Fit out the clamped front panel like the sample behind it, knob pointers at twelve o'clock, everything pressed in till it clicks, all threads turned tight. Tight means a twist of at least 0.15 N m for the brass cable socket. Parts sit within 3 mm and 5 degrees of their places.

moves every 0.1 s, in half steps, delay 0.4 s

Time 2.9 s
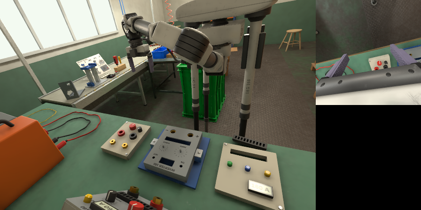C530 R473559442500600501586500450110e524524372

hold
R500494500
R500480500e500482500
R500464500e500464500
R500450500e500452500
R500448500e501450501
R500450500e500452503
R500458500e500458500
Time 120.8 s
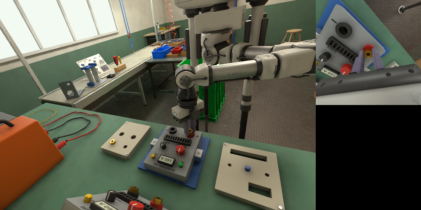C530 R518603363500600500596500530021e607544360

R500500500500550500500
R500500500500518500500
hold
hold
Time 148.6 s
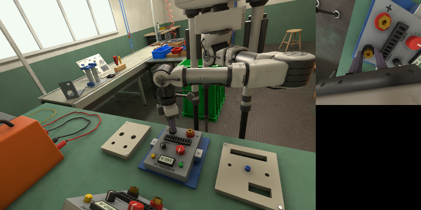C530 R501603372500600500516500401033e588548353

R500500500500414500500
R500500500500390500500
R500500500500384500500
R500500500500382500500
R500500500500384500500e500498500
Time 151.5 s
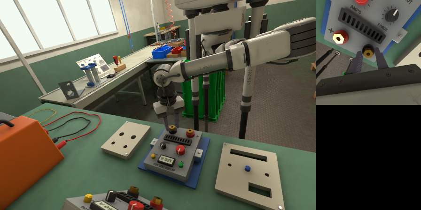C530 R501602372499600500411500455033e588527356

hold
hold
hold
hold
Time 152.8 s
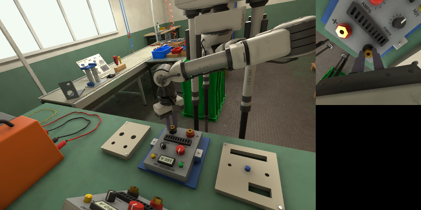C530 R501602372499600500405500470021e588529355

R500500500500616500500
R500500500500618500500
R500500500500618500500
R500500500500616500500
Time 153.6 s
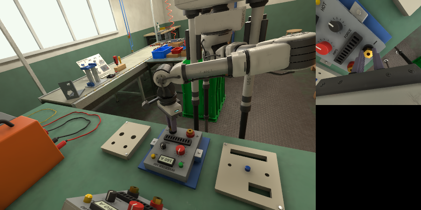C530 R501603372499600501464499593021e588537354

R500500500500618500500
R500500500500618500500
R500500500500616500500
R500500500500616500500
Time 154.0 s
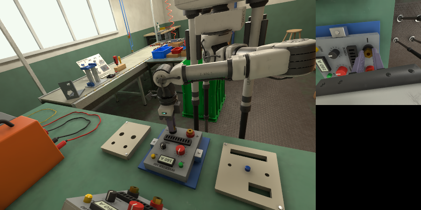C530 R501603372500600501551500586021e588541353

R500500500500616500500
R500500500500618500500
R500500500500618500500e501516499
R500500500500616500500
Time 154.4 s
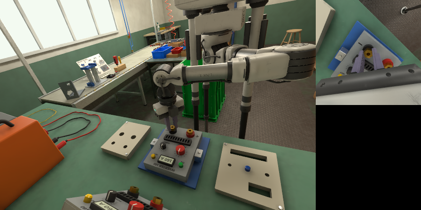C530 R501603372500600501595500532021e588543353

R500500500500616500500
R500500500500616500500
R500500500500610500500
R500500500500572500500
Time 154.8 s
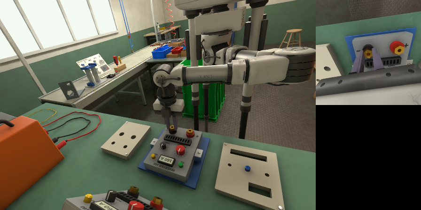C530 R501603372500600500584500445021e588546353

R500500500500530500500
hold
hold
R500500500500500500512
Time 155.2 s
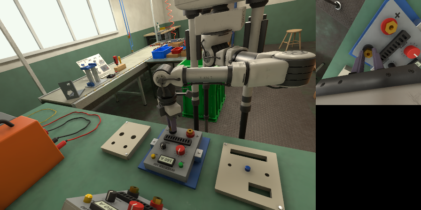C530 R501603372500600500522500403021e588548353

hold
hold
hold
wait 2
R500500500500492500500
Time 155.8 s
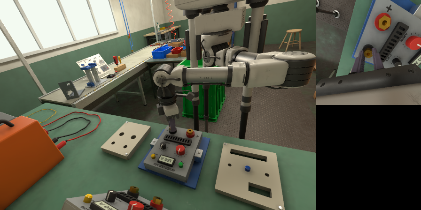C530 R501603372500600500517500401026e588548353

R500500500500456500500
R500500500500414500500e497498500
R500500500500390500500
R500500500500384500500
R500500500500384500500
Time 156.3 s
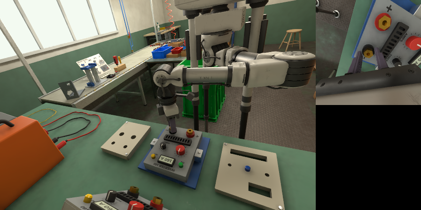C530 R501603372500600500521500402033e588547353

R500500500500384500500
R500500500500384500500
R500500500500382500500e500496500
R500500500500382500500
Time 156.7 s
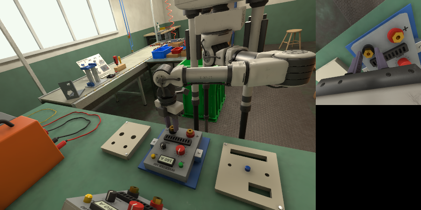C530 R501603372500600500575500434033e588547353

R500502500499384501500
R500502500499384501500
R500500500500384500500
R500498500501384501500
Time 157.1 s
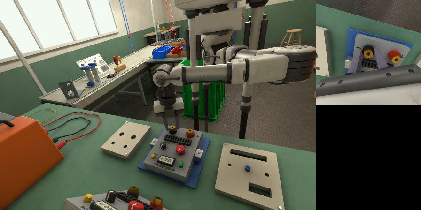C530 R501603372500600500598500519033e588544353

R500500500500384500500
R500500500500384500500
R500500500500382500500
R501500499500382500500
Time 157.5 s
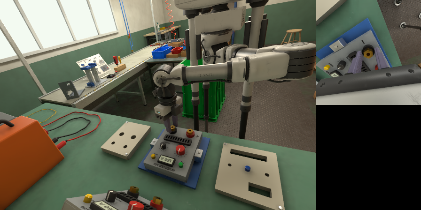C530 R501603372500600500555500584033e588541353

R500500500500384500500e504490501
R500500500499384501500
R500500500500384500500
R500500500500384500500
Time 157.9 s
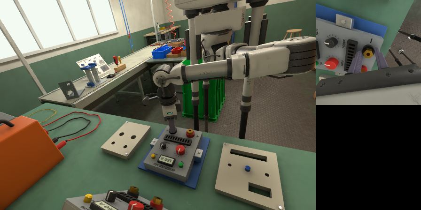C530 R501603372500600500477500597033e588537354

R500500500500384500500
R501500501500384500500
R500500500500384500500
R500500500500382500500e499480504
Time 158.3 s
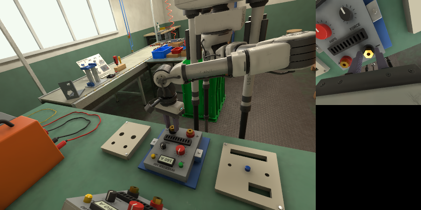C530 R501603372500600500420500559033e588535354

R500500500500390500500
R500500500500428500500
R500500500500470500500
hold
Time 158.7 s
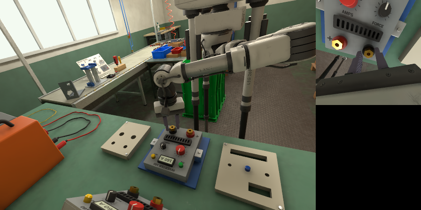C530 R501603372500600500404500474033e588529355

R500500500500500500467
hold
hold
hold
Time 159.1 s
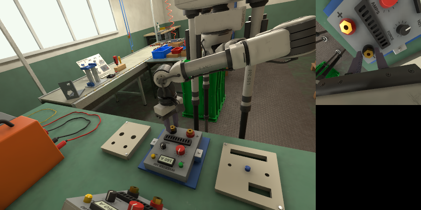C530 R501603372500600500423500436033e588528356

hold
hold
R501500501500508500500
R501500501500544500500
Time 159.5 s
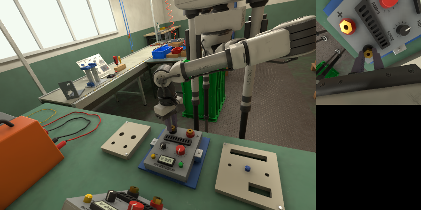C530 R501603372500600500423500436021e588528356

R501502501500586500500
R501502501500610500500
R501502501500616500500e503528494
R501502501500616500500
R501502501500616500500
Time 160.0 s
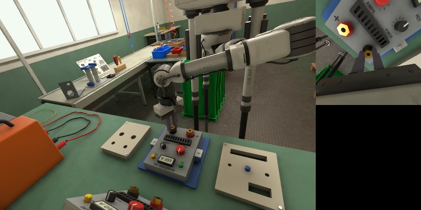C530 R501603372499600500408500460021e588529355

R501502501500616500500
R501502501500616500500
R501502501500616500500
R501502501500616500500e503522497
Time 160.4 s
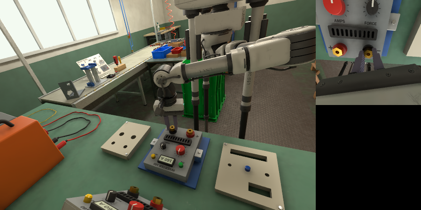C530 R501603372499600500407499537021e588534354

R501502501500616500500
R501502501500616500500
R503502500500618500500
R503502500500618500500
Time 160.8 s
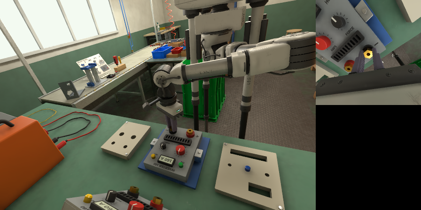C530 R501603372499600500461499592021e588537354

R503502500500616500500
R503502500500616500500e501518499
R503502500500616500500
R501502499500616500500
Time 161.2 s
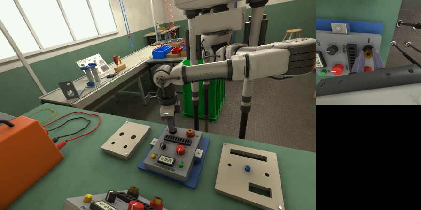C530 R501603372499600501530500596021e588540353

R501502499500616500500
R501502499500616500500
R501502499500616500500e501520499
R501502499500610500500
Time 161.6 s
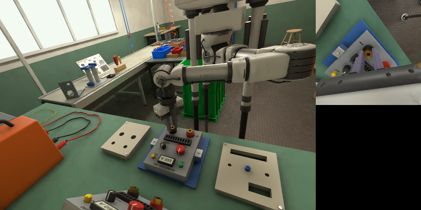C530 R501603372500600501593500537021e589543353

R501500499500572500500
R500500500500532500500
hold
hold
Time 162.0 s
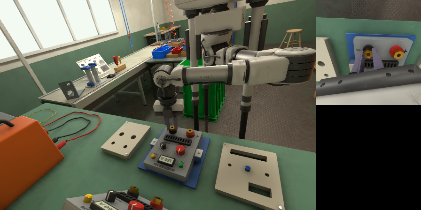C530 R501603372500600501595501469021e589545353

R501500501500504500514
hold
hold
hold
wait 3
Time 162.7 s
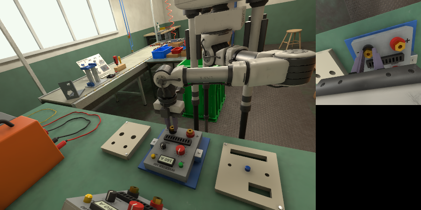C530 R501603372499600501587501450021e589547353

hold
R500490500
R500476500
R501454501
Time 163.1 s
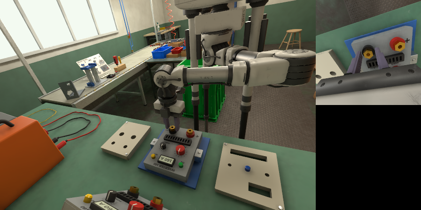C530 R501603372499600501586501449035e589547353

R502436504
R505422510
R508414518
R514412526
R519412536
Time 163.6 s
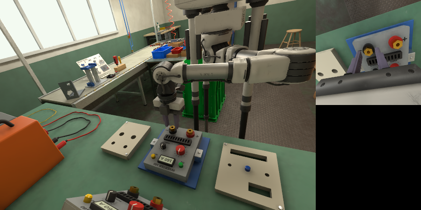C530 R501597373499600501586501449035e589542353

R522424541
R524438545
R524452545
R522464541
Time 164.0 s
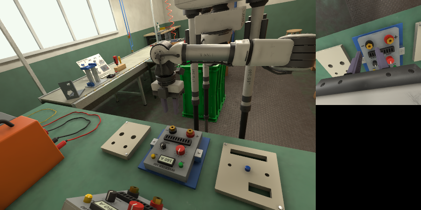C530 R503580377499600501586501449035e590533355

R514480526
hold
hold
hold
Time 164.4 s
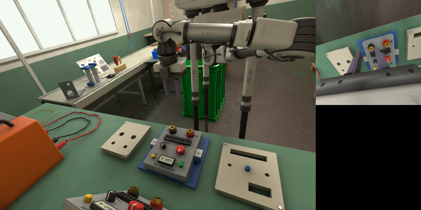C530 R507568385499600500586501449035e591528356

hold
hold
hold
hold
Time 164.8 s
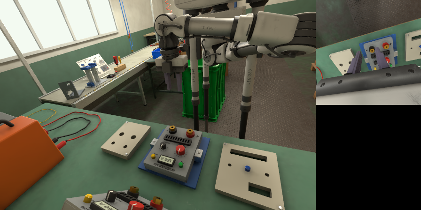C530 R509566388499600501586501449035e591527357

hold
hold
hold
hold
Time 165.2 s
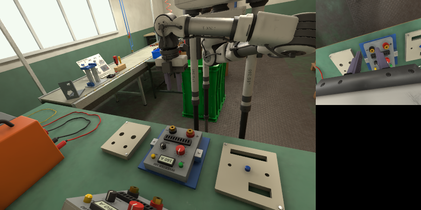C530 R509566388499600501586501449035e591527357

hold
hold
hold
hold
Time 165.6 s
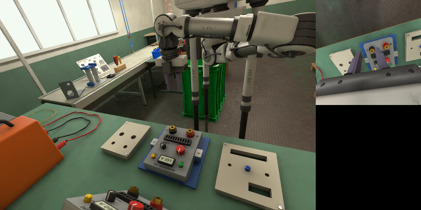C530 R509566388499600501586501449035e591527357

done
